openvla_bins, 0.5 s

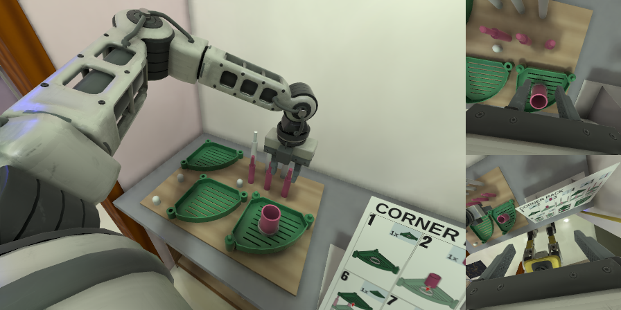R 306 -38 116, 0 77 64, 76 41 -50, 110. L 139 50 516, 5 74 67, 85 33 -42, 46. Base. Head 40 39. Camera 551, 0 -77 -63

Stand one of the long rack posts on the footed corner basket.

128 128 128 128 128 128 255 160 60 187 141 95 94 106 128 128 128 128 128
